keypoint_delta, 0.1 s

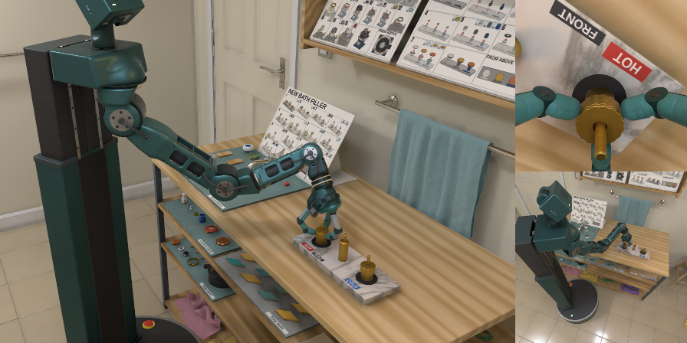R 201 849 1376, -1 100 0, -56 -1 83, 40, tips 0 -29 135, 24 14 136, -23 14 136. Base. Camera 899, 1 42 91, 100 -1 0

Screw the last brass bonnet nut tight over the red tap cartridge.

R500500498516501526484500477t500501500i499500500m500500500 B500500500
